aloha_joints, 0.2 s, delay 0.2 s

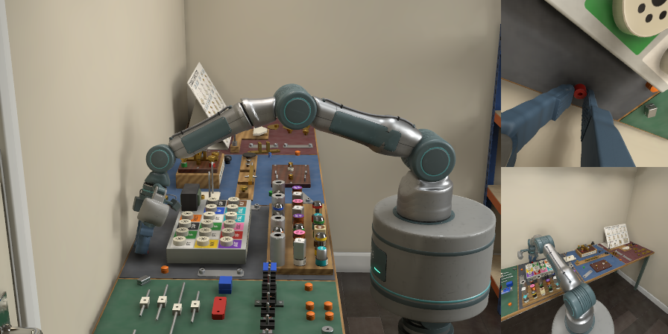R joints -1 62 53 16 50 -16, 830 66 783, 25 22 -94, -16 97 18, 18. Torso joints 63. Base. Camera 744 1912 1626, -11 -94 -32, -99 12 -1
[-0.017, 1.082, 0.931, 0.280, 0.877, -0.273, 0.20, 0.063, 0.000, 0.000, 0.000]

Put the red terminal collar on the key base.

[-0.015, 0.985, 0.870, 0.252, 1.028, -0.225, 0.14, 0.063, 0.000, 0.000, 0.000]
